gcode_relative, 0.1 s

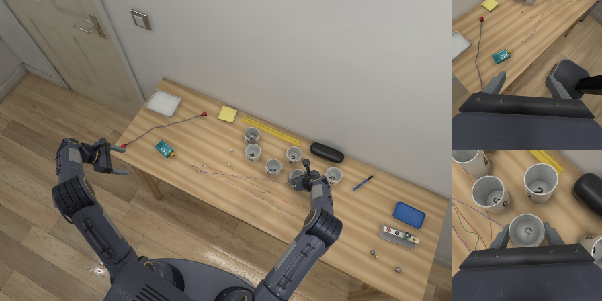R 658 -249 47, 42 35 -84, 64 -76 0, 69. L 451 440 242, 30 -53 -79, -87 -50 0, 88. Camera 60 -153 1502, 39 15 -91, 29 -96 -4

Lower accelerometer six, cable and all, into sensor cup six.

T1 G91 G1 X0.0 Y0.4 Z0.0 A0.0 B0.0 C0.0 S66.0
